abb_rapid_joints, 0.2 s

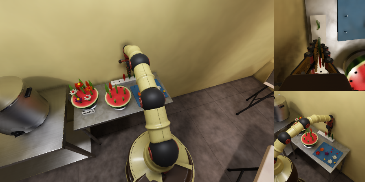R joints 23 59 14 46 0 61 87, 777 -313 135, 1 0 -100, -94 33 0, 6. Torso joints 299. Camera 41 142 982, 47 -36 -81, -60 -80 0
MoveAbsJ [22.9,58.5,13.6,45.9,0.2,61.2,86.6], vmax, fine, tool0;
g_MoveTo 6.2;
Set_torso [299.4];

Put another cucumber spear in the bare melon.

MoveAbsJ [22.9,57.3,13.2,46.3,0.2,62.6,86.6], vmax, fine, tool0;
g_MoveTo 0.0;
